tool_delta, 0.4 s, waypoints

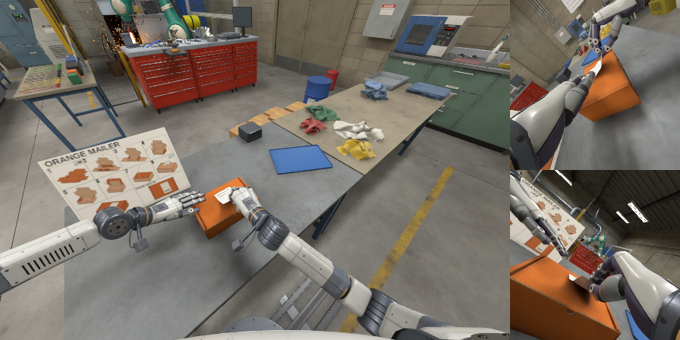R -84 534 380, -42 71 57, -42 -71 57, 0, tips 15 42 123, 20 52 125, 4 54 125, -12 49 121, -28 51 109. L -260 578 322, 19 96 19, -67 27 -69, 29, tips 55 -104 74, 27 -143 97, 4 -153 102, -17 -145 97, -39 -120 89. Base. Head -2 45. Camera 1459, 0 70 71, 100 0 0

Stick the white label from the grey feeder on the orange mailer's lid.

R499476511t501510497i500490496m500497498r500499500l500500500 L509440543505499499501t501501500i501499500m500500500r500500500l500497496 B500500500
